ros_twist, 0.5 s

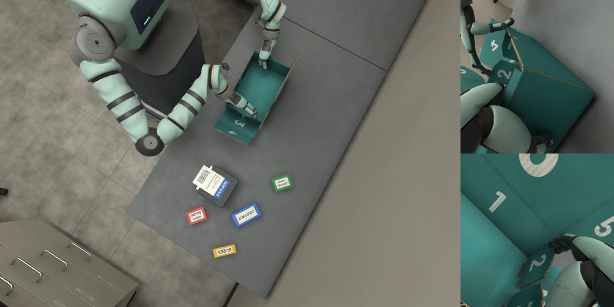R 469 -86 868, 5 0 -100, 100 -5 5, 81, tips 12 -31 89, 18 110 90, 4 112 91. L 472 138 838, 33 -1 -94, -8 100 -3, 6, tips 13 -31 103, 23 -48 104, 3 -50 104. Base. Camera 612 -402 1888, -8 14 -99, 87 50 0

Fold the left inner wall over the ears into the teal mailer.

right_twist: {linear: {x: 0.000, y: 0.000, z: 0.000}, angular: {x: 0.00, y: 0.00, z: 0.00}}
right_gripper: {position: 0.081}
right_thumb: {thumb_x: 0.003, thumb_y: 0.000, thumb_z: 0.000}
right_index: {index_x: 0.000, index_y: 0.000, index_z: 0.000}
right_middle: {middle_x: 0.001, middle_y: -0.002, middle_z: 0.000}
left_twist: {linear: {x: 0.000, y: 0.000, z: 0.000}, angular: {x: 0.00, y: 0.00, z: 0.00}}
left_gripper: {position: 0.000}
left_thumb: {thumb_x: 0.002, thumb_y: -0.006, thumb_z: -0.006}
left_index: {index_x: 0.000, index_y: 0.006, index_z: -0.003}
left_middle: {middle_x: 0.001, middle_y: 0.003, middle_z: 0.000}
cmd_vel: {linear: {x: 0.000, y: 0.000}, angular: {z: 0.000}}
